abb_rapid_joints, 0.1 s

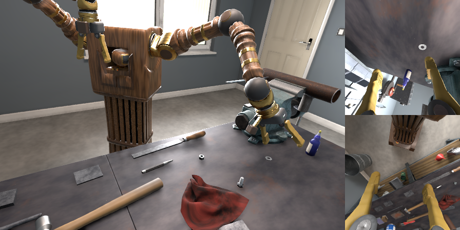R joints 128 7 83 93 127 87 -97, 362 45 297, 0 0 -100, 0 100 0, 100. L joints 146 56 -16 79 92 49 -24, 365 747 100, -6 58 -81, -55 -70 -46, 100. Torso joints 348. Camera 1008 523 457, -87 -22 -45, -27 96 6
T_ROB_R: MoveAbsJ [127.8,6.7,82.7,92.9,126.5,86.6,-97.4], vmax, fine, tool0;
T_ROB_R: g_MoveTo 100.0;
T_ROB_L: MoveAbsJ [146.0,56.1,-15.7,79.1,92.3,49.5,-24.3], vmax, fine, tool0;
T_ROB_L: g_MoveTo 100.0;
Set_torso [348.4];

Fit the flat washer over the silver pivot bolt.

T_ROB_L: MoveAbsJ [145.6,61.3,-13.5,75.4,98.3,58.8,-22.2], vmax, fine, tool0;
